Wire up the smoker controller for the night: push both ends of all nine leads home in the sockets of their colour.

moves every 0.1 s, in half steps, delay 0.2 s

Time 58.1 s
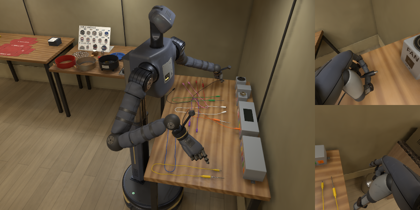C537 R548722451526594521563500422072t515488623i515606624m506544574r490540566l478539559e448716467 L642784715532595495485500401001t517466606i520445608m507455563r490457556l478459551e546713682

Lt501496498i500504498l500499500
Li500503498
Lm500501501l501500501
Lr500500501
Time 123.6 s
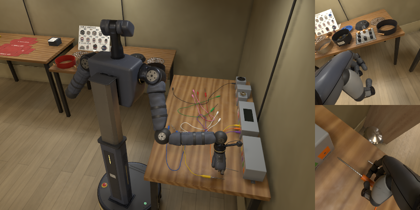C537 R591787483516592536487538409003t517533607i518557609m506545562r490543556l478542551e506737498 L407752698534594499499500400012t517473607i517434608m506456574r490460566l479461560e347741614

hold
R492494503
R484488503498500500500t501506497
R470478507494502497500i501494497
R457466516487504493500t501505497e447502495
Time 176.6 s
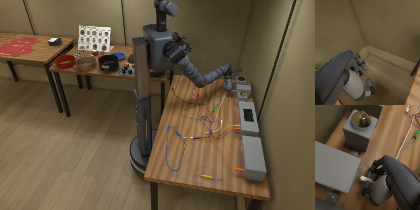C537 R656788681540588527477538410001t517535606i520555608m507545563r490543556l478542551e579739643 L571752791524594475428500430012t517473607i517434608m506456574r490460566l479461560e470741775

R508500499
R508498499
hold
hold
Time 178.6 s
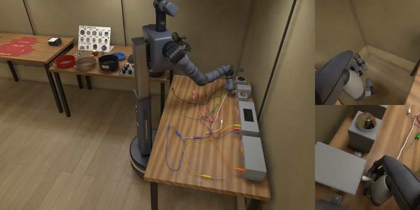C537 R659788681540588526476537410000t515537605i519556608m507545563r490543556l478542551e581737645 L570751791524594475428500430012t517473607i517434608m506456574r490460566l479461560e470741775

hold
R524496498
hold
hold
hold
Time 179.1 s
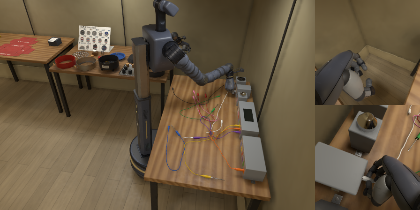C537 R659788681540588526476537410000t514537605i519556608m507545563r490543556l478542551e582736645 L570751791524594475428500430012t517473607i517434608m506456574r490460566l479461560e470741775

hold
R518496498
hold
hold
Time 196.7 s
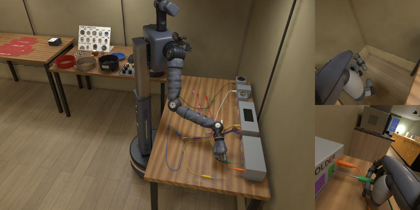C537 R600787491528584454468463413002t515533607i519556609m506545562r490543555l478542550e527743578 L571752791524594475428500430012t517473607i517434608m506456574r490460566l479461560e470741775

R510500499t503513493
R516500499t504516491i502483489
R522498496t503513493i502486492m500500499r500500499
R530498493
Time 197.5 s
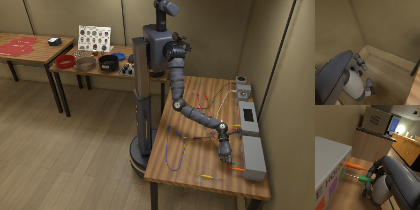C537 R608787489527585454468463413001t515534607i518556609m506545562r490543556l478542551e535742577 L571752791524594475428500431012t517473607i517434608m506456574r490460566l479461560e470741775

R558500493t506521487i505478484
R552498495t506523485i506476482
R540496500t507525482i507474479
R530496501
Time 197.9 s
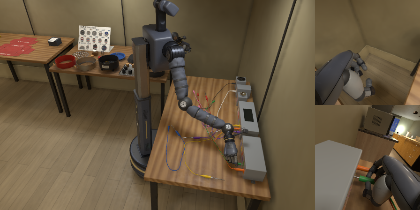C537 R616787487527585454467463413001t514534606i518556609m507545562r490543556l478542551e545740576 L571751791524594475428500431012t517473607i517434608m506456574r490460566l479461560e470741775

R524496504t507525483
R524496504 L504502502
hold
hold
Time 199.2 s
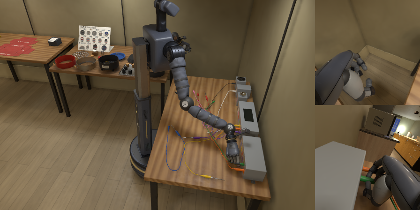C537 R618787487528584454468463413000t514535606i518556609m506545562r490543556l478542551e547739575 L571751791524594475428500430012t517473607i517434608m506456574r490460566l479461560e469741775

R504500502t500498500i499502500
Rt500497500i499502500
R500500502t500496499i499503499
R495494507t501492501i499509498m500499505r500498504l501498503
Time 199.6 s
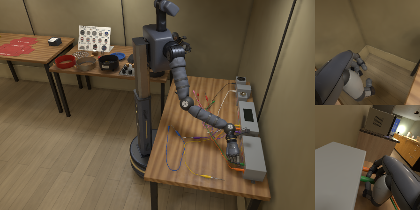C537 R619787487528584454468463413004t514533607i518559610m506545562r490543556l478542551e547738575 L571752791524594475428500430012t517473607i517434608m506456574r490460566l479461560e470741775

R487486511t502496500m500499506r500499503l500499503
R482472518508494499500t503499500i500504499m500500506r500498506l501498505
R474462524516486497500m500500506r500499504l500499503
R465458533528476495500i500499500m500500506r500500504l500500503
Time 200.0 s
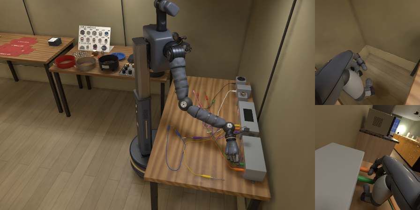C537 R617785489528585455468464412014t515527607i517567608m506544567r490542559l478541554e545739575 L571752791524594475428500430012t517473607i517434608m506456574r490460566l479461560e470741775

R460458542538466496500i500499500r500500502l501500502e401484475 L498498500
R458464548538458498500r500500502l501500502
R456474550536454501500r500500502 L498500500
R458482550534450503500r500500502l500500501
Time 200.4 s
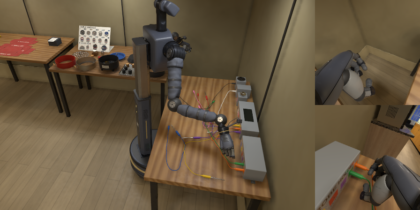C537 R610776498537591482487486402012t517528606i517567608m506544574r490541564l478540558e527739572 L571752791524594475428500431012t517473607i517434608m506456574r490460566l479461560e470741775

R462486550528448503500r500499501
R464490546522446504500r500499501
R466494543518444504500
R470498541514442505500
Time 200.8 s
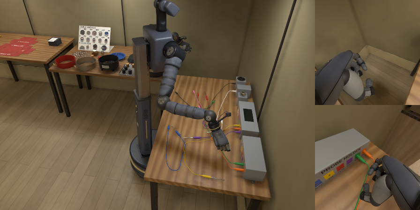C537 R601772511535592517525508403012t517528606i517566608m506544574r490540566l478540559e509731567 L571752791524594475428500431012t517473607i517434608m506456574r490460566l479461560e470741775

R473500539513442507500
R475502536509442505500
R477502534504442504500
R477504534502442504500
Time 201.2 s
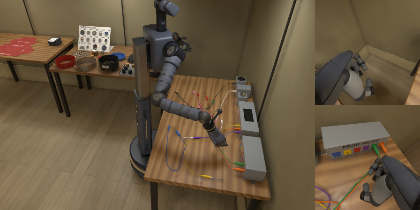C537 R594771521518591538563519425012t517528606i517566608m506544574r490540566l478540559e501721563 L571752791524594475428500431012t517473607i517434608m506456574r490460566l479461560e470741775

R479504534502440502500
R481506532500440500500
R483506532498442500500
R483508532498442498500
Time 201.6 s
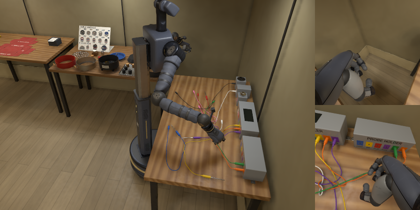C537 R588772529498590543589521460012t517528606i517566608m506544574r490540566l478540559e501718560 L571752791524594475428500431012t517473607i517434608m506456574r490460566l479461560e470741775

R481508530500442498500
R483508530500442496500
R482510528500442496500
R484512528500440496500
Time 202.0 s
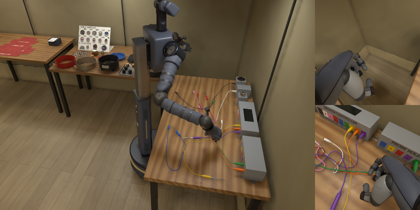C537 R583774536481591537598520502012t517528606i517566608m506544574r490540566l478540559e504717558 L571752791524594475428500431012t517473607i517434608m506456574r490460566l479461560e470741775

R484512528501442494500
R484512526501442494500
R484514524501442494500
R486514525503442494500
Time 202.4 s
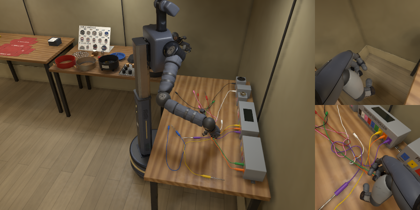C537 R579777542470592526588516545012t517528606i517566608m506544574r490540566l478540559e508717557 L571752791524594475428500431012t517473607i517434608m506456574r490460566l479461560e470741775

R486516523505442493500e527492489
R486518521505442493500
R486518521508444495500
R488518521508444495500 L500500500
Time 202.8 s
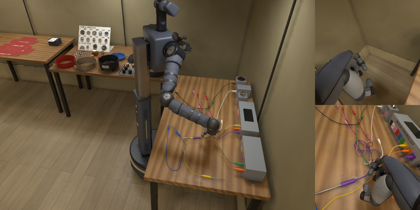C537 R576780546466593514560510579012t517528606i517566608m506544574r490540566l478540559e513716555 L571752791524594475428500431012t517473607i517434608m506456574r490460566l479461560e470741775

R488520519508444495500
R491520515508450497500
R493518511506458499500
R495516507504468500500
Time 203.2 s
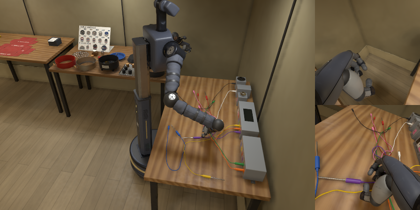C537 R573785550465594504522503598012t517528606i517566608m506544574r490540566l478540559e520715553 L571752791524594475428500430012t517473607i517434608m506456574r490460566l479461560e470741775

R496516504504478500500
R498510502502490500500
hold
R500500500500500498500
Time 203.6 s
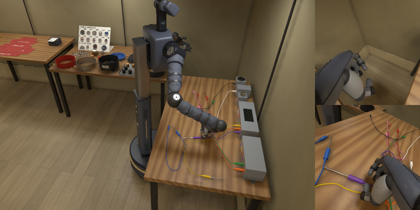C537 R572788552465594500500500600012t517528606i517566608m506544574r490540566l478540559e525716553 L571752791524594475428500430012t517473607i517434608m506456574r490460566l479461560e470741775

hold
R500500500500500500500
R498500500
R486504501
R472510501
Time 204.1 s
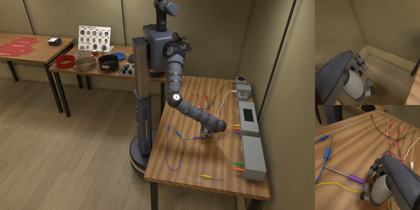C537 R572788552466594500500500600012t517528606i517566608m506544574r490540566l478540559e526716553 L571752791524594475428500431012t517473607i517434608m506456574r490460566l479461560e470741775

R468524501500498500500
R472536501
R484532499
R496518500
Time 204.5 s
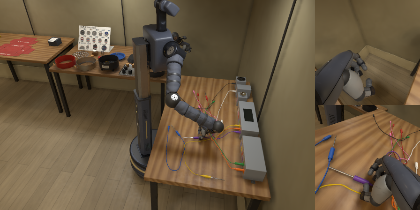C537 R567791552466594499499500600012t517528606i517566608m506544574r490540566l478540559e522716554 L571752791524594475428500431012t517473607i517434608m506456574r490460566l479461560e470741775

R502508500
R500502500
hold
hold
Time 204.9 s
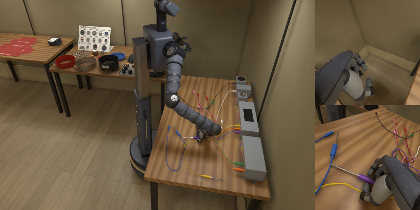C537 R566796552466594499499500600012t517528606i517566608m507544574r490540566l478540559e522718555 L571752791524594475428500431012t517473607i517434608m506456574r490460566l479461560e470741775

hold
Rt500504500i500496500
Rt500505500i500495500
Ri500495500
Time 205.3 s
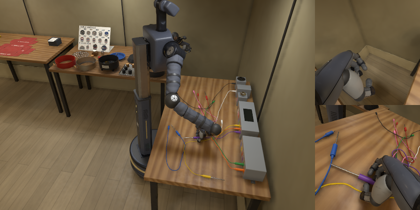C537 R565796552466594499499500600012t517528606i517566608m507544574r490540566l478540559e522718555 L571752791524594475428500430012t517473607i517434608m506456574r490460566l479461560e470741775

Ri501495500
Ri500495500
Rt500496500i500495500
Rt500499499i500499499
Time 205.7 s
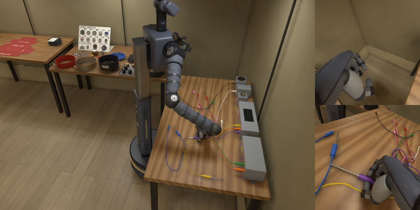C537 R565796552466594499499500600005t517532607i518560608m507544574r490540566l478540559e522718555 L571752791524594475428500430012t517473607i517434608m506456574r490460566l479461560e470741775

Rt501504498i501497498m500500499r500500498l501500499
Rt501508497i501495496m500500497r500500497l501500497
Ri501494497r500500497
Rt500506498i501493497m500500497r500500497l501500498
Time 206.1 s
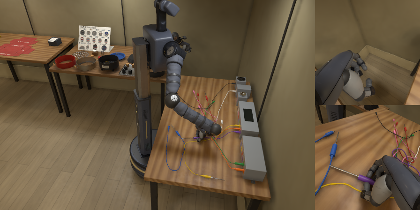C537 R565796552466594499499500600004t517531606i518557607m507544574r490540566l479540559e522718555 L571752791524594475428500430012t517473607i517434608m506456574r490460566l479461560e470741775

Rt500503499i501496499m500500497r500500497l500500498
Rt500502499m500500497r500500497l500500498
Rm500500497r500500497l500500498
Rm500500497r500501498l500501498
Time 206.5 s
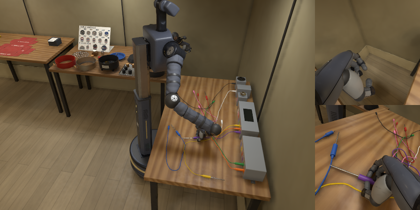C537 R565796552466594499499500600002t517534606i519557608m507544570r490540562l479540556e522718555 L571752791524594475428500431012t517473607i517434608m506456574r490460566l479461560e470741775

Rm500500497r500501498
R500500500t500503498i500495497r500501499l500501499
R500494500t501505498i501493497m500501498r500501499l500501499
R500486500500502500500i501493496r500501499l500501499
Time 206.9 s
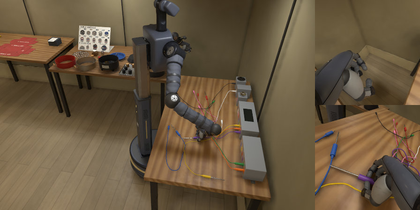C537 R565796552466594499499500600002t518534606i519557608m507544566r490540559l478541553e522718555 L571752791524594475428500431012t517473607i517434608m506456574r490460566l479461560e470741775

R502478498498514500500r500501498l500501499
R502476496496526500500t500505497m500500499e476488496
R501478494494538501500r499501499l500500499
R501478492492548501500
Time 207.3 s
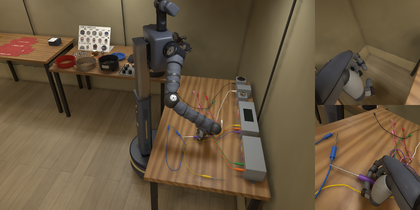C537 R566793552466594500503501600002t518534606i518557608m507545564r490542557l478542552e520717554 L571752791524594475428500430012t517473607i517434608m506456574r490460566l479461560e470741775

R503480490492554503500
R503480490492556503500
R503480488492556503500
R503482486494556505500
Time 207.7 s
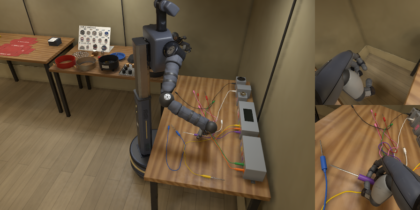C537 R566788550466594507537506593002t517534606i518557608m507545563r490542556l478542551e512716555 L571752791524594475428500431012t517473607i517434608m506456574r490460566l479461560e470741775

R505482486494556505500
R507482485495556507500e466518525
R506484483497556506500e470522527
R506486481497556506500
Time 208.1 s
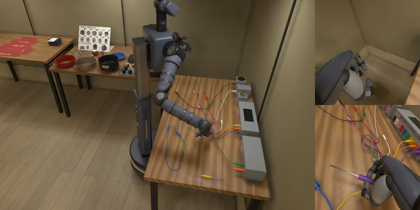C537 R567784547468593517572512568002t517534606i518557608m507545563r490542556l478542551e503717559 L571752791524594475428500430012t517473607i517434608m506456574r490460566l479461560e470741775

R506486479497556506500
R506486479496556504500
R506488477498556504500e480518526
R508488477500556504500e487530531
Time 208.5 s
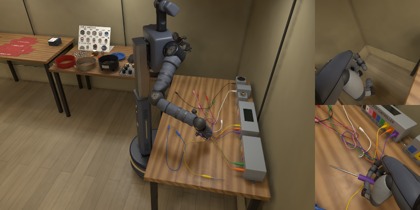C537 R569780544473592528593518531002t517534606i518557608m507545563r490542556l478542551e496720564 L571752791524594475428500430012t517473607i517434608m506456574r490460566l479461560e470741775

R508490477500556504500e488524527
R508492475498556504500
R508492473498556502500
R508492473500556500500
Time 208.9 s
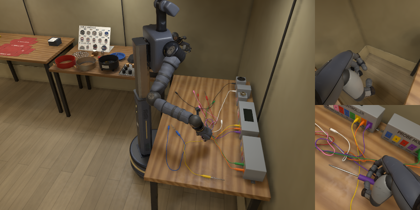C537 R571778539484592537597521489002t517534606i518557608m507545563r490542556l478542551e492724570 L571752791524594475428500430012t517473607i517434608m506456574r490460566l479461560e470741775

R509494471498556500500
R509496471498556498500
R511496469496556496500
R511498469494556497500
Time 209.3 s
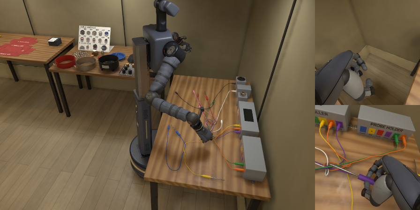C537 R573776533500592539583522449002t517534606i518557608m507545563r490542556l478542551e490727574 L571752791524594475428500430012t517473607i517434608m506456574r490460566l479461560e470741775

R511498467492556497500
R513500467489556495500t500506497r500501499
R515502464483554494500t501507496i502491495
R517506462479552494500t500509495i502490494e529538531
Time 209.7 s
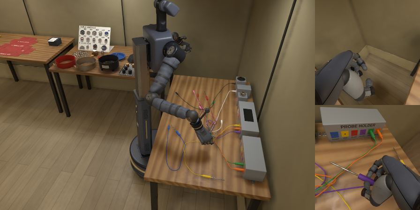C537 R576776525518593531554517418002t518534606i518557608m507545563r490542556l478542551e490732579 L571752791524594475428500430012t517473607i517434608m506456574r490460566l479461560e470741775

R518508460473550494500t500510495i502489494e541542532
R520512458467548495500t501511494i503488492
R522518458464544497500t501513493i503486491
R524524460462540500500
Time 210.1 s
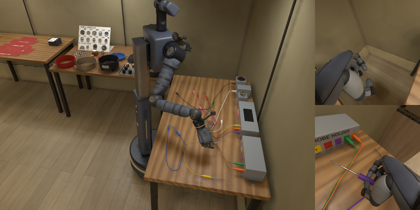C537 R580777516531595507518501402002t518534606i518557608m507545563r490543556l478542551e497741586 L571752791524594475428500430012t517473607i517434608m506456574r490460566l479461560e470741775

R525526468462532502500
R522526478468524503500
R519522486476516502500
R517520492484510501500t500508496i502490494m500500499
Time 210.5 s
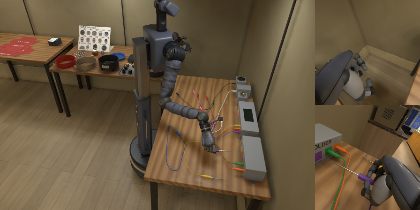C537 R586782506530591472488474404001t518534606i519557608m507545563r490543556l478542551e513751597 L571752791524594475428500430012t517473607i517434608m506456574r490460566l479461560e470741775

R510512495t499504498i501494496
R502504498
hold
Ri501493496
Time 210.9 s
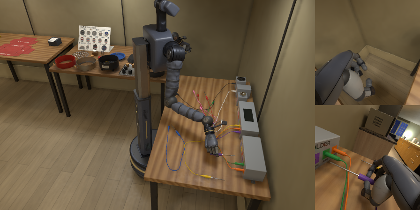C537 R589786504526587459480463409002t518534606i519557608m507545562r490543556l478542551e522754602 L571752791524594475428500430012t517473607i517434608m506456574r490460566l479461560e470741775

R502500500
R512502497500500502500
R526506496500500504500
R536506495500498504500
